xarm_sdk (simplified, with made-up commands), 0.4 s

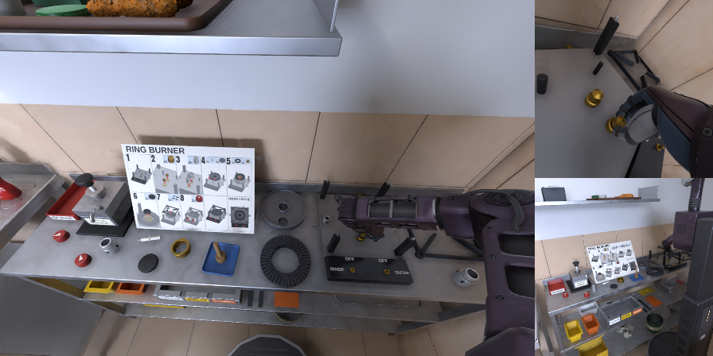R 467 -287 54, 0 0 -100, 23 -97 0, 12, tips 12 27 104, 20 52 105, 5 50 105, -8 35 48, -18 35 43. Base. Camera 130 2 676, 67 4 -74, 5 -100 0
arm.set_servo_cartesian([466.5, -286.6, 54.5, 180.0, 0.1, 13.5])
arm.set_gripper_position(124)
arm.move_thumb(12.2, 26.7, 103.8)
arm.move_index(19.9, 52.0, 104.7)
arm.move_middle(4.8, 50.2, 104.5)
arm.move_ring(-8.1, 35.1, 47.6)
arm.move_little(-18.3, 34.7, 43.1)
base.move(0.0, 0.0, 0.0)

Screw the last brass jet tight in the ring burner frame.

arm.set_servo_cartesian([468.7, -286.3, 54.2, 180.0, 0.1, 30.5])
arm.set_gripper_position(204)
arm.move_thumb(11.9, 22.3, 103.9)
arm.move_index(20.0, 55.1, 104.8)
arm.move_middle(4.8, 54.4, 104.7)
arm.move_ring(-8.2, 34.9, 47.5)
arm.move_little(-18.0, 34.8, 43.0)
base.move(0.0, -0.2, 0.0)
